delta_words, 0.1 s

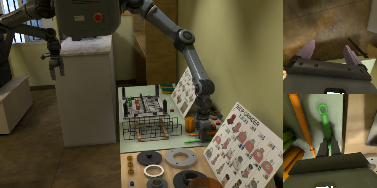R 289 728 1276, 0 100 0, 17 0 -99, 14. L -587 491 1788, 0 100 0, 30 0 95, 94. Base. Camera 742, -2 34 94, 100 4 0

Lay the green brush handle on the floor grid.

R up 9 close 14 L right 0 B500500500
